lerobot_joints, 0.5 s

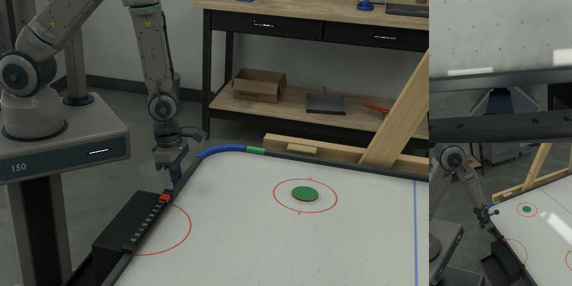R joints -51 36 -2 135 -20 0 25, 314 291 863, 12 12 -99, 71 -71 0, 0. Torso joints 586. Camera 1417 -198 1595, -79 42 -45, 46 89 2
{"j1.pos": -51.1, "j2.pos": 35.8, "j3.pos": -1.9, "j4.pos": 134.7, "j5.pos": -19.9, "j6.pos": -0.4, "j7.pos": 24.5, "grip.pos": 0, "t1.pos": 585.6}

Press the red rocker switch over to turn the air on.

{"j1.pos": -48.1, "j2.pos": 22.7, "j3.pos": 2.0, "j4.pos": 142.0, "j5.pos": -19.1, "j6.pos": 5.5, "j7.pos": 23.8, "grip.pos": 57, "t1.pos": 585.7}
